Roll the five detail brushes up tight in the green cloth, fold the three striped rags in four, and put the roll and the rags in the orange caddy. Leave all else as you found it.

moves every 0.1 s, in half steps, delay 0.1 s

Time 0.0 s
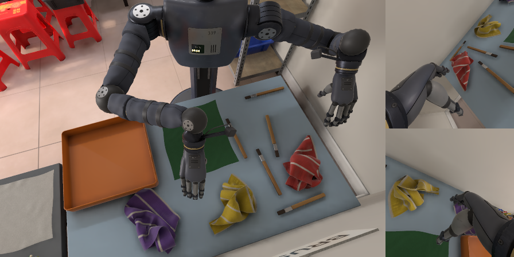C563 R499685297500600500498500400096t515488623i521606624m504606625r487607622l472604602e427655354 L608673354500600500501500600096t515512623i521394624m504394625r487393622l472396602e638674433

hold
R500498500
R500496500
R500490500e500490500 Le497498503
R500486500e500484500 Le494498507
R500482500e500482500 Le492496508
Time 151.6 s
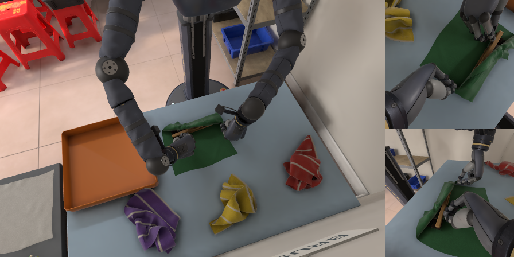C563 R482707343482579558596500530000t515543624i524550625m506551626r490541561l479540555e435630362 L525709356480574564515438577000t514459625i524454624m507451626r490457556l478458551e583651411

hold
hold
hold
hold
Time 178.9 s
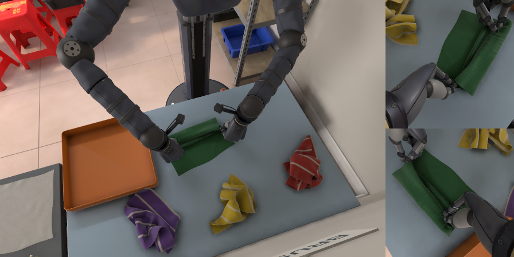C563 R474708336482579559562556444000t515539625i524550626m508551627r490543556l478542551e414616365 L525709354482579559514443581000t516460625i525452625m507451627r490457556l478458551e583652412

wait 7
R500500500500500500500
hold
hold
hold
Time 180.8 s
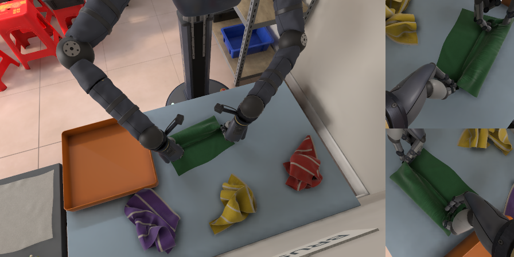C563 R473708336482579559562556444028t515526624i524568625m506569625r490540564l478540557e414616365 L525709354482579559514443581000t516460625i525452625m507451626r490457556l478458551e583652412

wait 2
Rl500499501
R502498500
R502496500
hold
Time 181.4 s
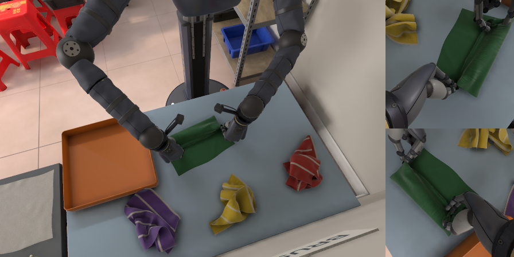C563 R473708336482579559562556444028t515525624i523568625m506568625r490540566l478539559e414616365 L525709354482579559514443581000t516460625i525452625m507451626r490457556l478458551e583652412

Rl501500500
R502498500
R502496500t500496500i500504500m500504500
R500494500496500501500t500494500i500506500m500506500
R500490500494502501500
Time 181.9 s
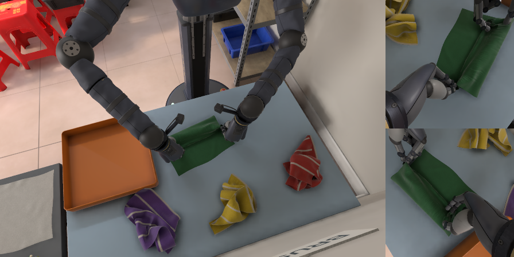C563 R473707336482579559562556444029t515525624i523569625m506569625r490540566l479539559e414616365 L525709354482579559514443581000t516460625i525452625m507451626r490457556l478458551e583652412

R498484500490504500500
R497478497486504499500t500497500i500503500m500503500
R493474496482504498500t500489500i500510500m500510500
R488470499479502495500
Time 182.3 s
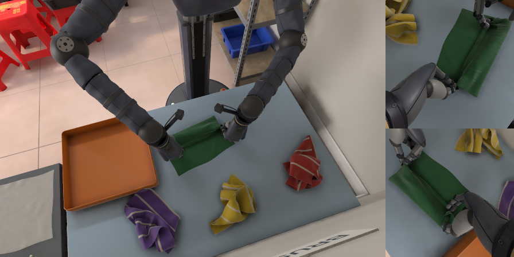C563 R473704336483583553560551439040t515519624i523575625m506575625r490540566l479539559e410613367 L525709354482579559514443581000t516460625i525452625m507451626r490457556l478458551e583652412

R479468501475500492500
R470466503473498492500
R465464502472498489500
R464464504472496489500
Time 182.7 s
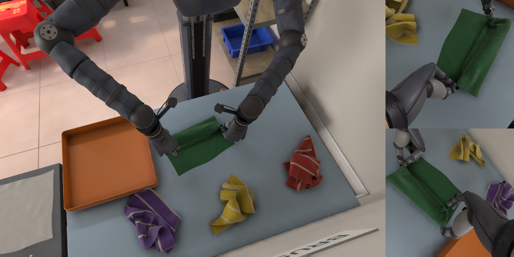C563 R469698335487592537562536431060t515509624i523584625m506584625r490540566l479539559e400608373 L525709354482579559514443581000t516460625i525452625m507451626r490457556l478458551e583652412

R468468505476496490500
R476474505481496492500
R485484503489498495500
R492494500494500499500
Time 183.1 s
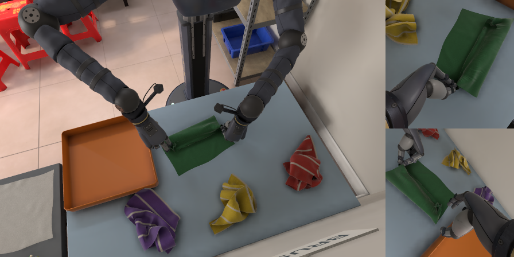C563 R462691335494598519566518427060t515509624i523584625m506584625r490540566l479539559e389604384 L525709354482579559514443581000t516460625i525452625m507451626r490457556l478458551e583652412

hold
hold
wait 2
Lt500492497i498502499m499503497r500501502l500501501
Lt500502499i499493501m499494499r500503503l501501502
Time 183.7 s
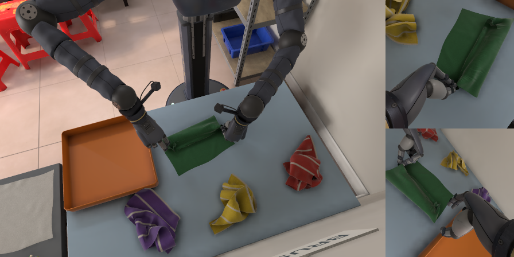C563 R461690335495599516566516427060t515509624i523584625m506584625r490540566l479539559e388604385 L525709354482579559514443581000t516460625i525452625m507451626r490457556l478458551e583652412

Lt499509500i499487501m500486500r500502508l501502507
Lt500510500i500485501m499486500r500501505l501502505
Lt500509500i499491498r500500504l500501503
Lt500504500i500494499r500500502l500500502
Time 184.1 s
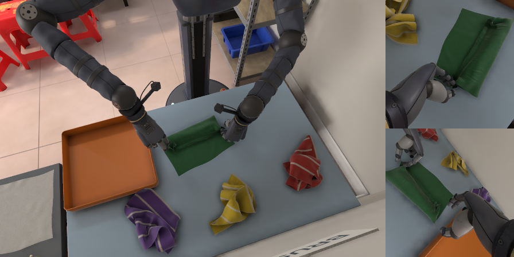C563 R461690335494599516566516427060t515509624i523584625m506584625r490540566l479539559e388604385 L525709354482579559514443581013t515468625i524440626m506438626r490460563l479460557e583652412

Lm500499500r500500502l500500502
Lr500500502
L502500499r500500502l500500501
Ll500500501
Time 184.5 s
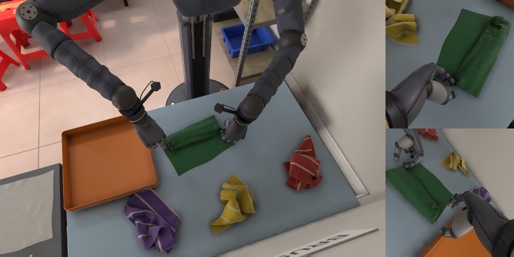C563 R461690335494599516566516427060t515509624i523584625m506584625r490540566l479539559e388604385 L525709354482579559514443581018t515470624i524437625m506437625r490460565l478461558e583652412

L502498499
L502498499
L505496497
L507496497498502501500t500503500i500497500m500497500
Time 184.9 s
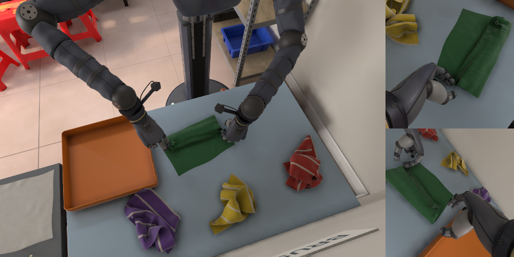C563 R461690335494599516566516427060t515509624i523584625m506584625r490540566l479539559e388604385 L526709354482579559514443581019t515470625i524437625m506437625r490460566l478461559e584651412

L513494499493504503500t500506500i500494500m500494500
L518492502489506502500t500505500
L526490504485510503500
L532488503481512504500t500502500i500498500m500498500
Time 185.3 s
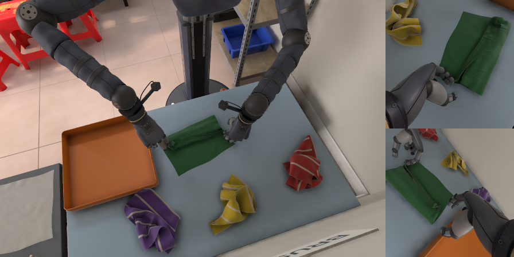C563 R461690335494599516566516427060t515509624i523584625m506584625r490540566l479539559e388604385 L529708353483582555517448584029t515475625i524431625m506431625r490460566l478460559e587652413

L537488509478514505500t500506500i500495500m500495500
L540490515478518507500
L543492520477522511500
L546494525475524513500
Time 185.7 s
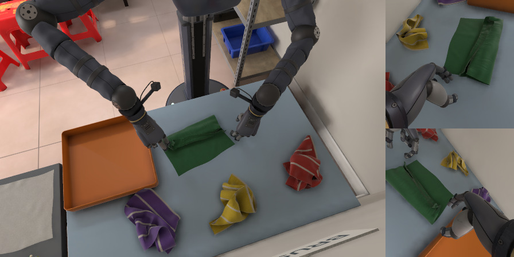C563 R461690335495599516566516427060t515509624i523584625m506584625r490540566l479539559e388604385 L537706355485589542530463588038t515480625i524426625m506427626r490460566l478460559e597653420

L545494527475524513500
L545494527475524511500
L546494525477524511500
L546494525476524513500
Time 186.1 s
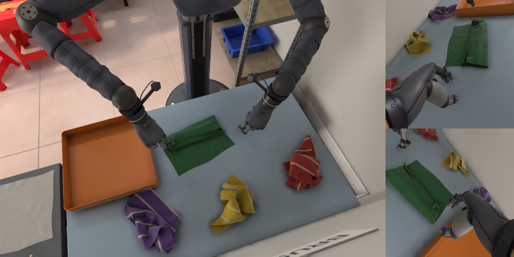C563 R461690335495599516566516427060t515509624i523584625m506584625r490540566l479539559e388604385 L547704360484595527549484586040t515481625i524426625m506426626r490460566l478460559e609653433

L538496521479520512500
L531498517484514509500
L518498510491510504500
hold
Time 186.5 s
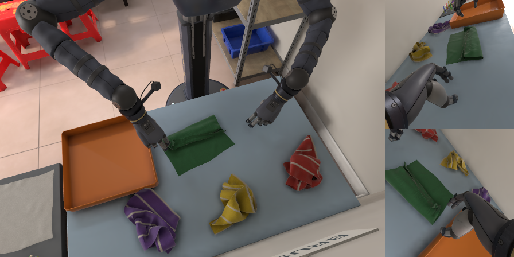C563 R461690335494599516566516427060t515509624i523584625m506584625r490540566l479539559e388604385 L555704364480597516560500580040t515481625i524426625m506426626r490460566l478460559e617651444

L500500500
L500500500
L500500500500500502500
hold
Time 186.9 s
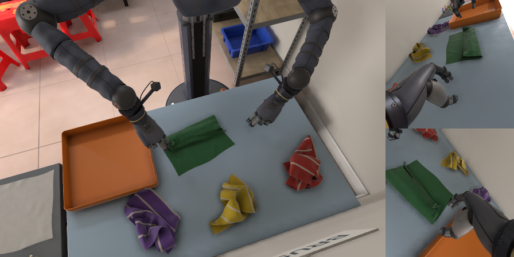C563 R461690335494599516566516427060t515509624i523584625m506584625r490540566l479539559e388604385 L555704364480597516561500579040t515481625i524426625m506426626r490460566l478460559e618650444

hold
R502500499500496500500 L499500498500500498500t500502500i500497500m500497500
R505500495499490498500 L493498494499502498500t500510500i500490500m500490500
R510502490497482497500 L487496487497506497500
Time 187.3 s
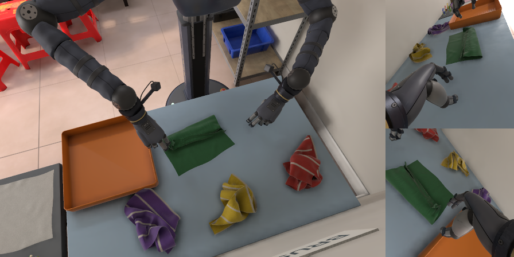C563 R462690335494599516568516428060t515509624i523584625m506584625r490540566l479539559e388604385 L555704364480597515562500579042t514482625i524424625m506424626r490460566l478460559e618650444

R516504485497476497500 L482496481495508495500
R521504482497470495500e518496477 L479496477494508492500
R523504481495466495500e520498476 L475494474494510492500
R523504481493464494500 L476494472492510492500
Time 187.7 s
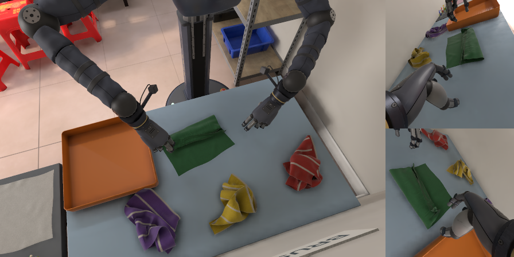C563 R465691331495599512581512443060t515509624i523584625m506584625r490540566l479539559e391604382 L551703359485598513566501575059t514491625i524416625m506416626r490460566l478460559e615651440

R521504480495464495500 L473494473492510492500
R521504480495464495500 L473494473492510492500
R523504481493464494500 L475494474494510492500
R523506481493464494500 L473494473494512492500
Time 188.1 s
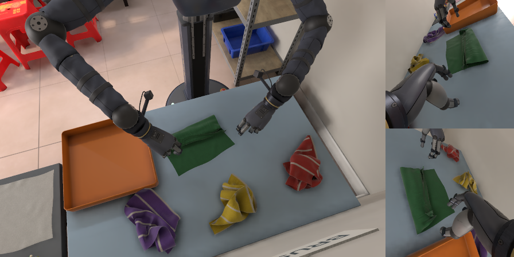C563 R470692327496600507594506466060t515509624i523584625m506584625r490540566l479539559e395607377 L545702353492599508572501570060t514491625i524416625m506416626r490460566l478460559e611651433

R521504480495462497500 L473494473492512492500
R521506480495462497500 L473494473492510492500
R523508481495464495500 L473496473493510494500
R523510481497464495500 L471500475495510495500
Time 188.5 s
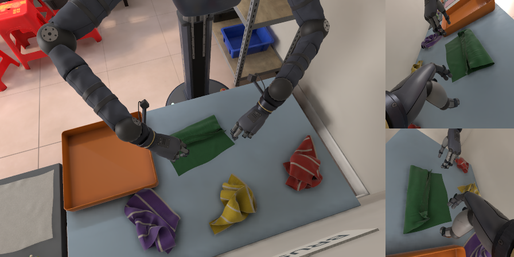C563 R475693322498600502600502493060t515509624i523584625m506584625r490540566l479539559e401611373 L540700347498600503577500563060t514491625i524416625m506416626r490460566l478460559e606651426

R524514483497464497500 L470504477495510495500
R526520484496464499500 L468506478497508497500
R525524487498462500500e558520470 L464510479498508500500
R524524487500462500500e564518470 L464512479500510500500
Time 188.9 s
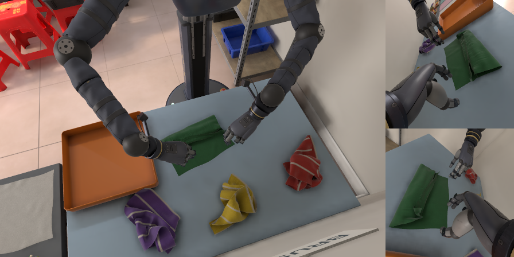C563 R480697318500600500598500520060t515509624i523584625m506584625r490540566l479539559e411617367 L533701342501600500582499558060t514491625i524416625m506416626r490460566l478460559e600650420

R524524485500464500500 L464512479500510500500
R524526487500470500500 L468514480500508502500
R519528490500474500500 L473516485500506502500
R512526494500482502500 L483516492500504500500
